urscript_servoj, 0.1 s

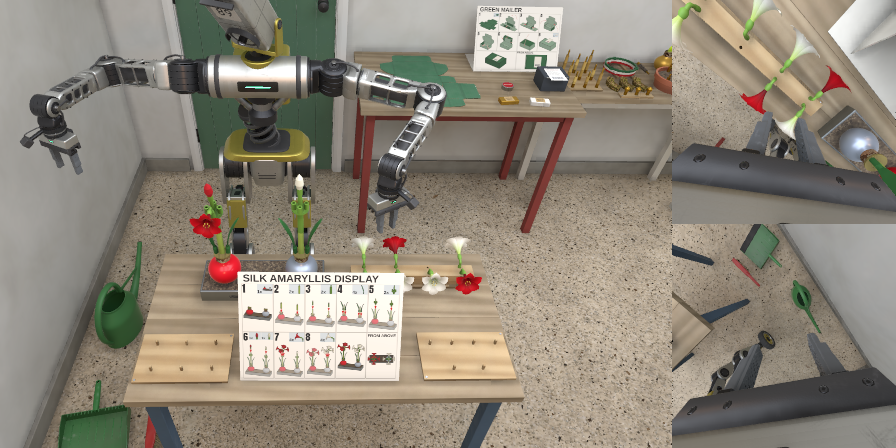R joints 111 122 -103 105 -99 97 11, 191 -584 270, 0 0 -100, -45 -89 0, 64. L joints 77 75 -89 107 80 -78 -118, 400 372 213, 4 2 -100, 48 -88 0, 32. Torso joints 466. Base. Camera 1503 155 1254, -73 5 -68, 4 100 3
servoj([1.9326, 2.1230, -1.8043, 1.8291, -1.7318, 1.6917, 0.1863]) # right
rq_move(107) # right
servoj([1.3359, 1.3076, -1.5617, 1.8712, 1.4036, -1.3600, -2.0592]) # left
rq_move(180) # left
set_torso([0.466])
set_base([0.000, 0.000, 0.0000])

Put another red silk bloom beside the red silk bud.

servoj([1.2292, 1.3206, -1.6064, 1.7724, 1.3673, -1.1843, -2.4436]) # left
set_base([0.000, 0.000, -0.0005])
